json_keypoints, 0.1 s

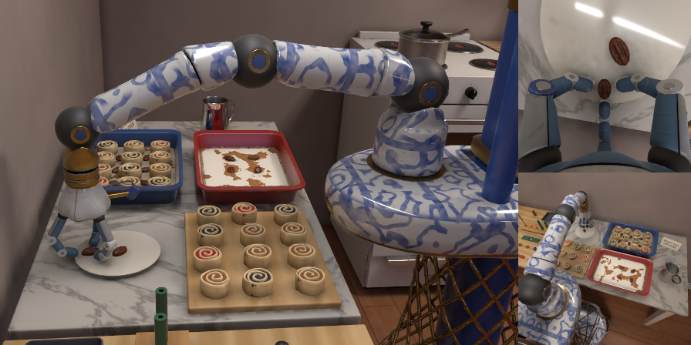R 694 93 9, -1 0 -100, 24 97 -1, 37, tips 0 -27 133, 23 13 132, -23 13 132. Base. Camera 539 1087 631, -14 -90 -41, -99 13 5
{"arm": {"points": [694.5, 93.7, 129.3, 687.0, 65.5, 9.4, 700.7, 120.9, 9.1], "thumb": [0.0, -26.6, 132.7], "index": [23.3, 13.2, 132.3], "middle": [-22.6, 13.0, 132.2]}, "base": [0.0, 0.0, 0.000]}

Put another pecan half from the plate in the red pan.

{"arm": {"points": [694.7, 93.7, 128.1, 687.7, 68.6, 8.2, 700.0, 118.0, 7.9], "thumb": [0.0, -21.6, 132.7], "index": [19.3, 11.1, 133.3], "middle": [-18.7, 11.0, 133.2]}}
